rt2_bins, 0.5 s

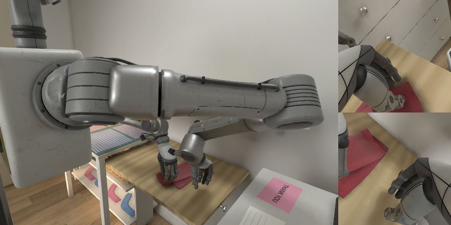R 522 -185 791, 0 0 -100, 99 10 0, 27, tips 15 29 134, 25 72 136, 6 72 135, -11 73 131. L 481 -31 767, 0 0 -100, 32 95 0, 27, tips 15 -29 134, 25 -72 135, 7 -72 135, -12 -73 131. Base. Camera -69 -563 1299, 70 66 -29, 69 -72 2

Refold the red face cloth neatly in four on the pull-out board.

0 128 128 128 128 128 128 188 128 128 128 128 128 128 128 128 128 128 128 128 127 125 111 128 129 124 189 128 128 128 128 128 128 128 128 128 128 128 128 128 128 128
